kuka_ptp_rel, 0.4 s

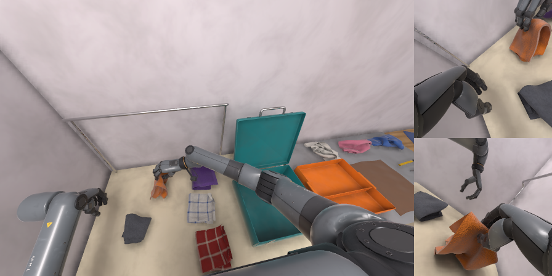R joints 41 16 -53 66 114 -40 -81, 524 158 110, 2 56 -83, 2 83 56, 7, tips 18 40 121, 25 64 125, 6 63 124, -14 58 121. L joints -18 26 7 122 27 -79 3, 407 394 140, -20 0 -98, -98 -1 20, 30, tips 17 -24 123, 26 -70 125, 6 -70 124, -15 -70 121. Torso joints 800. Base. Head -10 45. Camera 130 -13 757, 70 -12 -71, -17 -98 0

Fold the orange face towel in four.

R: PTP_REL {A1 -2.93, A2 -0.62, A3 5.99, A4 -2.75, A5 4.03, A6 -5.44, A7 -7.79}
R: GRIP(0.3)
L: PTP_REL {A1 0.01, A2 0.04, A3 0.15, A4 -0.18, A5 0.21, A6 0.10, A7 -0.16}
